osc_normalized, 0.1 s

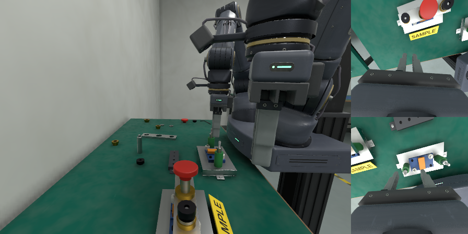R 290 165 144, 0 0 -100, -16 -99 -1, 60. L 302 486 217, 0 0 -100, -35 -94 0, 15. Base. Camera 413 696 314, 2 -97 -23, -100 -2 1

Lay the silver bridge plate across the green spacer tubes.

[0.090, -0.119, -0.026, 0.000, 0.000, 0.000, -0.09, 0.000, 0.000, 0.000, 0.000, 0.000, 0.000, 0.73, 0.000, 0.000, 0.000]
